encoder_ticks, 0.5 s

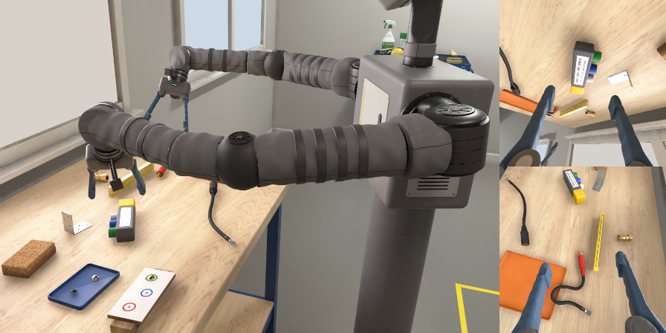R joints 87 58 -85 49 -89 101 -129, 640 -476 163, 21 55 -81, 98 -10 19, 124. L joints 83 6 -79 45 -103 82 111, 709 -63 127, 9 -52 -85, 99 17 0, 106. Camera 429 963 619, -5 -92 -39, -100 4 2
3040,2703,1085,2609,1039,3194,586,124,2998,2116,1148,2560,875,2981,3310,106

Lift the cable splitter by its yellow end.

3040,2703,1085,2609,1039,3194,586,124,2917,2072,1147,2479,878,2904,3268,88
